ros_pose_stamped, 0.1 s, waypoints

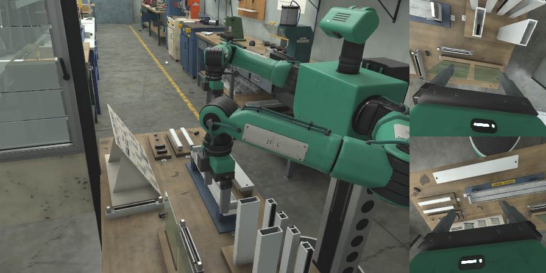R 455 -274 1109, 0 0 -100, 0 100 0, 110. L 637 289 1107, 0 0 -100, 0 100 0, 110. Base. Camera 863 889 1577, -28 -85 -44, -95 30 2
right_pose: {position: {x: 0.4555, y: -0.2737, z: 1.1093}, orientation: {x: 0.000, y: 1.000, z: 0.002, w: 0.000}}
right_gripper: {position: 0.1100}
left_pose: {position: {x: 0.6369, y: 0.2892, z: 1.1066}, orientation: {x: 0.001, y: 1.000, z: 0.002, w: 0.001}}
left_gripper: {position: 0.1100}
base: {forward: 0.0000, left: 0.0000, turn_left: 0.000}

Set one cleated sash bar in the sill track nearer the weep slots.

right_pose: {position: {x: 0.4583, y: -0.2693, z: 1.1090}, orientation: {x: 0.000, y: 1.000, z: 0.000, w: 0.000}}
left_pose: {position: {x: 0.6396, y: 0.2939, z: 1.1033}, orientation: {x: 0.000, y: 1.000, z: 0.000, w: 0.000}}
base: {forward: 0.0003, left: 0.0007, turn_left: 0.000}
